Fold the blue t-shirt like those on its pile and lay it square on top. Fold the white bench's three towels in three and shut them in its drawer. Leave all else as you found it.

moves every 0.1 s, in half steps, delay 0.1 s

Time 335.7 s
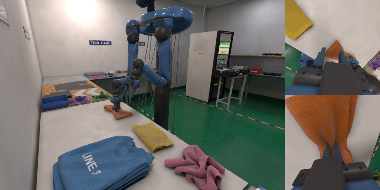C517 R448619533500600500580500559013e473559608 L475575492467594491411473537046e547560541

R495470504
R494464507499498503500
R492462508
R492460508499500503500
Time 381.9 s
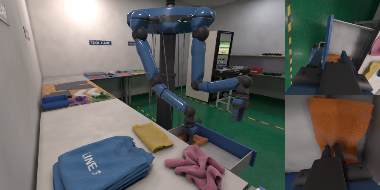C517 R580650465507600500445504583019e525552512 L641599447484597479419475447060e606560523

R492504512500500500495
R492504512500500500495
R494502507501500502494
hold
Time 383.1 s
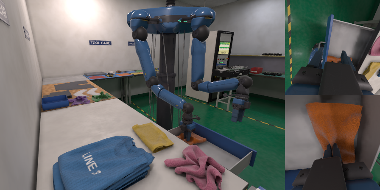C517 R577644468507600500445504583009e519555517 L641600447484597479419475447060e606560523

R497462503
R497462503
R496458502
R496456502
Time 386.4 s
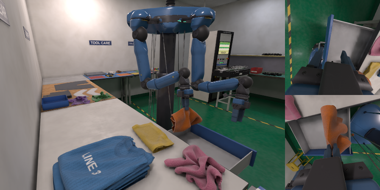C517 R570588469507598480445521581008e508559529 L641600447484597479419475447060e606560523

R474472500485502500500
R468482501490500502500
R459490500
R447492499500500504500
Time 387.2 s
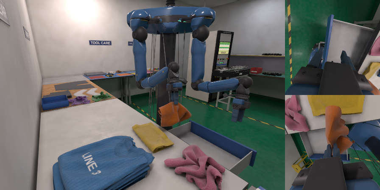C517 R550580469503595470445527579008e498560537 L641600446484597479419475447060e606560523

R409496506500502504500
R406494505499502507500
R405496506499500507500
R405498506501500506500
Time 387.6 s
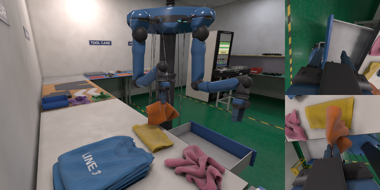C517 R530579470499595470445525579008e491560547 L641599447484597479419475447060e606560523

R406498505501502506500
R408496504498502505500
R411498505498500505500
R410500508502500506500
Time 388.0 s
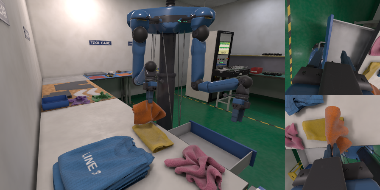C517 R509578472496595470444523580008e490558558 L641599447484597479419475447060e606560523

R407502507506500504500
R401504507506500504500
R395504508507502506500
R391506509507502506500
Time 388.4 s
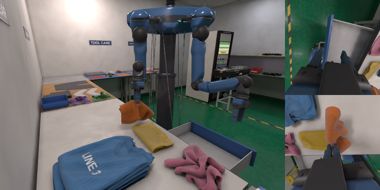C517 R489579474494596473444520580008e498557562 L641599447484597479419475447060e606560523

R390508512508500503500
R392510511508500503500
R394510510509502505500
R400510510509502505500
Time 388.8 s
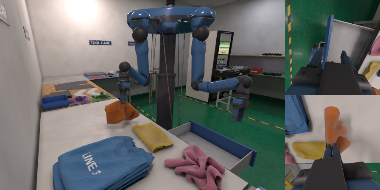C517 R465580477492597477444515581008e504559552 L641599447484597479419475447060e606560523

R408512509507500506500
R421514509509500505500
R436514508509502505500
R456512504508502503500
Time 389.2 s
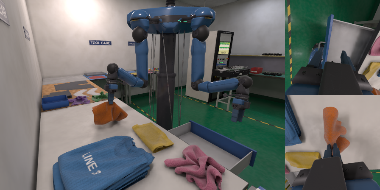C517 R445583479490598483444509582008e500560542 L641599446484597479419475447060e606560523

R472514501508500503500
R487518501507500501500
R497522499506500498500
R501528497505500496500
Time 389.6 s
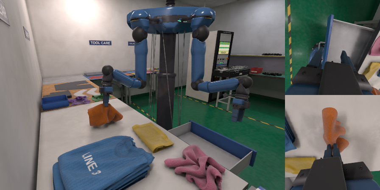C517 R438587480489599488444504583008e497560539 L641599447484597479419475447060e606560523

R503536497507500497500
R504540494507500497500
R504542494505500496500
R504544494505500496500
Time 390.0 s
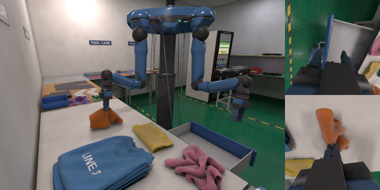C517 R439595479492599493444502583008e496560538 L641599447484597479419475447060e606560523

R506544493507500495500
R506540493507500495500
R506536493505500496500
R505534491
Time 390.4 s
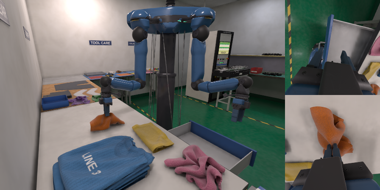C517 R440605477496600497444501583008e495560537 L641599447484597479419475447060e606560523

R507530491502500499500
R508528488502500499500
R508528488501500497500
R510526487
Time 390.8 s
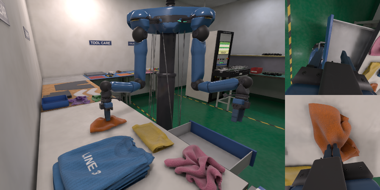C517 R441612475498600498444500583008e494560536 L641599447484597479419475447060e606560523

R511524485502500499500
R511524485502500499500
R511522485501500497500
R507514491
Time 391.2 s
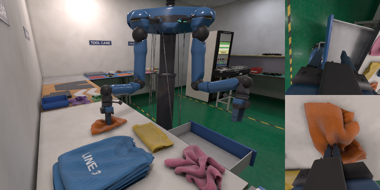C517 R443618472499600499444500583008e493560535 L641599447484597479419475447060e606560523

hold
R502508499
hold
hold
R503506501502500499512
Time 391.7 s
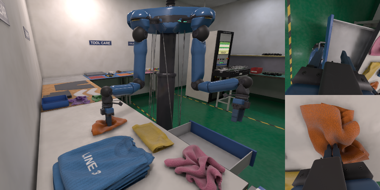C517 R444618471500600499444500583008e493560534 L641600447484597479419475447060e606560523

R501504502502500499524
R498506505
R495506509499500498536
R493506514
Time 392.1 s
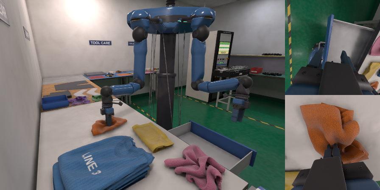C517 R444618471499600500444500583008e493560534 L641600447484597479419475447060e606560523

R491504515500500500534
R491504515
R493504514501500497511
R493504514
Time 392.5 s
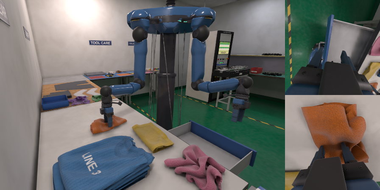C517 R442619473499600499444500583055e493560535 L641600447484597479419475447060e606560523

R492504512500500500500
R492504512
R496500510
R499482507
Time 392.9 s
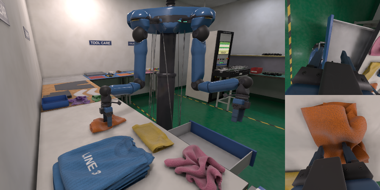C517 R441619475499600500444500583061e494560536 L641600447484597479419475447060e606560523

R499464503499500498503
R498456501
R498452501
R500452500498500505500
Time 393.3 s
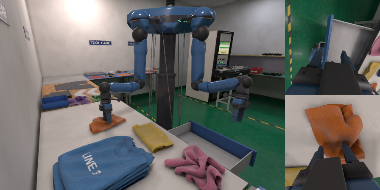C517 R440612476500600499444501583062e494560536 L641599447484597479419475447060e606560523

R500452500494500511504
R502452499492500512500
R502452499492500512500
R500452500492500512500
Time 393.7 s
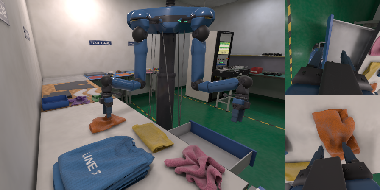C517 R441601476494600495444500583063e495560538 L641599447484597479419475447060e606560523

R502456499491500510500
R501472497494500507500
hold
hold
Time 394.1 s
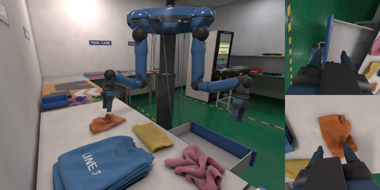C517 R441592476486598490444501583066e497560540 L641599447484597479419475447060e606560523

hold
hold
hold
R517502499499502498500 L465496489498514496500
R533506497501502497500 L431490475499526492500
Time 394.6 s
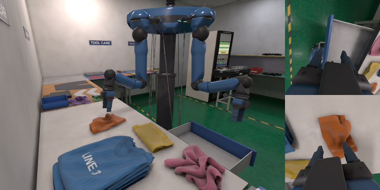C517 R441592476486598490444501583066e497560540 L640599446484597479418476448060e606560523

R538508497500500496500 L419490473501530491500
R535508496500502496500 L419492473501532493500
R537506495500502496500 L422492475499532494500
R540506496 L424494474499532494500
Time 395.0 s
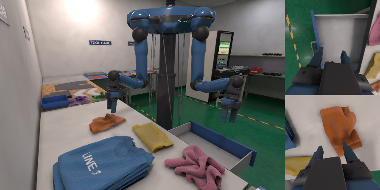C517 R449594475488599490446502584066e499560543 L622597440486598483406482470060e605560524

R540506496498502496500 L424494474499532494500
R537506495498502494497 L424494476499530494500
R537508495499500494500 L425496477499530494500
R538508497500500496500 L425498477499532494500
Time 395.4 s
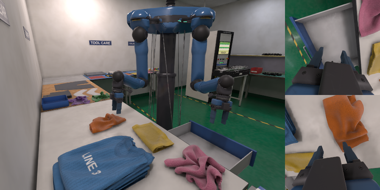C517 R458595474491599490447504584066e501560546 L605596435488598486401487493060e604560520

R538506497500502496500 L427498477499532494500
R537506495 L428498478499532494500
R537508495500502496500 L428498478499532494500
R538508497499502494500 L430498478499530494500
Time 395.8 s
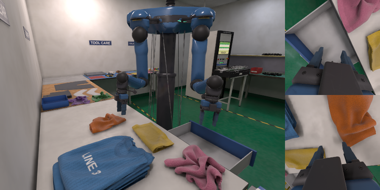C517 R466597473494599490448505585063e501560549 L588596430491599489402493518060e602559514

R538506497 L430498480501530497500
R537506495498500496500 L430500480504530500500
R537506495498500496500 L431502481504528500500
R538506497500502496500 L433504481504528500500
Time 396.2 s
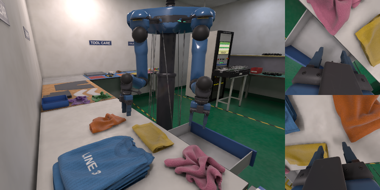C517 R475599472497599490448507585063e500559551 L572596425491599492409495540060e598558506

R538506497499502494500 L433506481506530499500
R537508495 L434506482506528499500
R537508495500502496500 L434506482504528500500
R538506497500502496497 L434508482504528500500
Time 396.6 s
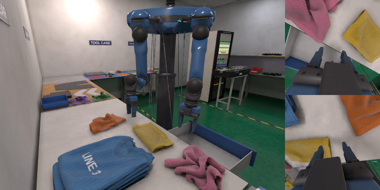C517 R483600470500599490450509586063e499559553 L557598421491600499420493559060e592554496

R538506497498500496500 L437510484506530499500
R537506495498500494500 L437510484506530499500
R539506494499502494500 L437510484504528500500
R538506497 L437512485504528500500
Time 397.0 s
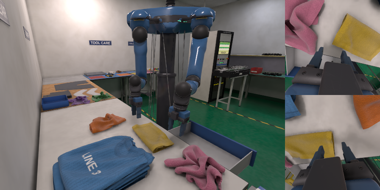C517 R492602469503599489451511586060e498559554 L542600418492600506435491576060e584548487

R538506497500500496500 L439514485504528500500
R535506496500502496500 L444512487504526500500
R521504498 L465508493503516501500
R506500499499500498500
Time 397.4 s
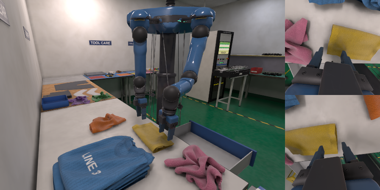C517 R500603469505599489452512587060e496559554 L530603415494599511452488587060e574540478

hold
L503498501500500500500
hold
hold
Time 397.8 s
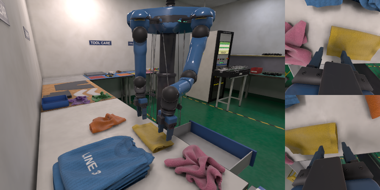C517 R500603469506599489453512587060e496559554 L529603415494599511452487587060e573539477

hold
hold
R505528496500502500500 L493528503497502499500
R508556492503504501503 L485556506497506499503
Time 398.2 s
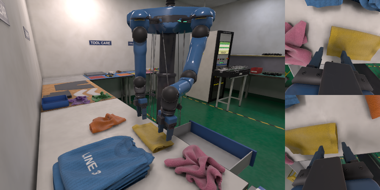C517 R500604468506599489453513587060e496559554 L529604415494599511452488587060e573539477

R506560493503506501500 L487560505497506499500
R502550495501506502500 L491548499497504499500
R502538499 L494538501
R503530501 L498530501500502500500
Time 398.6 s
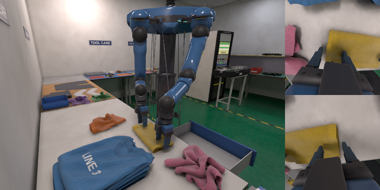C517 R501617467504599490456511589063e496559553 L527616416496599510456489589063e571536475

R501522502 L501522502
R500514500 L501514502
R500508500 L500508500
hold
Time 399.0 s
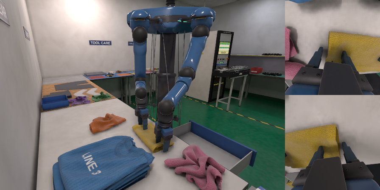C517 R501621467504599490456511589063e496559553 L526620416495599510456489589063e569534473

hold
R498504501502500499491 L501506502500500500491
hold
hold
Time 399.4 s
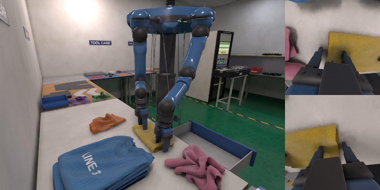C517 R501621467505599490456512589063e496559553 L526620416495599510457489589063e569533473

hold
R499504503
L503506497
R499504503503500501490 L504506498497500499492
R500504500503500501490 L501506502
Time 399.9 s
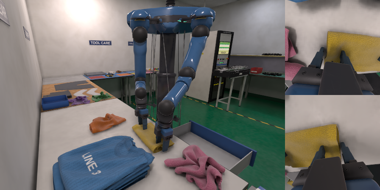C517 R501621467505599489456512589054e496559553 L526620416495599511457488589054e569533473

R502506499500500500490 L499506503500500500490
R503506497499500498490 L498506505503500501500
R503506497500500500492 L500506504503498501490
R503506492497500499500 L498506505503500501490
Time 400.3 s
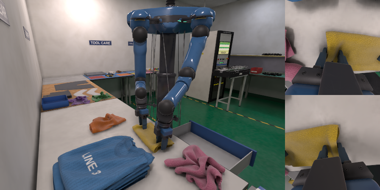C517 R502620466506599487456514589035e496559553 L526620417494599512457487589038e569534473

R503506492497500497490 L498506505503500501490
R503506492497500497490 L499508507505500502490
R502506495497500497492 L499508507507500501490
R503506492494500496500 L497508508510500502500
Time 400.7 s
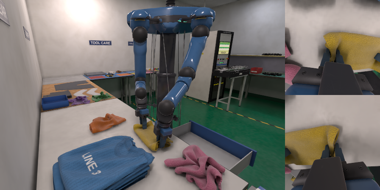C517 R503620464508598484457518588019e496559553 L525620419492599515457483589020e569533473

R503506492491500495493 L497508508510500504493
R505506491490500496493 L498508510510500504493
R505506491491500495495 L498508512510500504494
R502506495497500497495 L499508509505500502494
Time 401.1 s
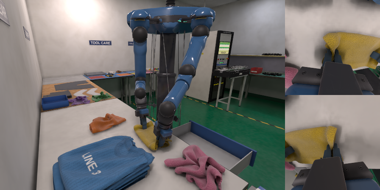C517 R503620462511597477458525587010e496559555 L524620420489597522458475587012e568528468

R501506497499500498500 L501508506503500501495
L502508506502500499495
L502508506502500499495
hold
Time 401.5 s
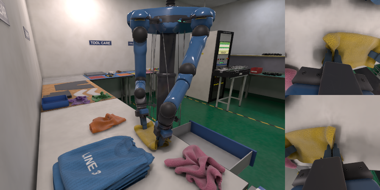C517 R504620462512596475458528586008e496559556 L524620420488596524458473586011e567527467

hold
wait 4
R502490499 L502494506
R502476499500498500500 L505480507
R503472501 L507472506
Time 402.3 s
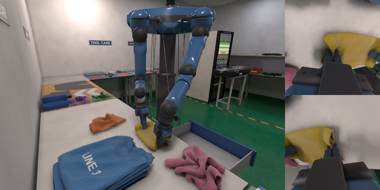C517 R504619462512596475458528586008e496559556 L524618421488596525458472586011e568529468

R506470504 L508470503500498500500
R507472506 L510472502
R509478505500498500500 L510476504
R516482506 L519482509502498499500
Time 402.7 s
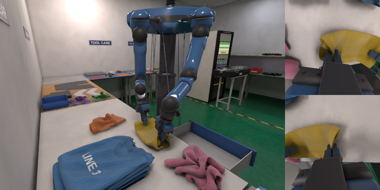C517 R505612463512596475457528586007e496559557 L526612421487596524457473586010e572536474

R526484511500496500500 L531486511
R541486515 L546488517500496500500
R554488520500496500500 L560486523
R564488523 L569488525500496500500
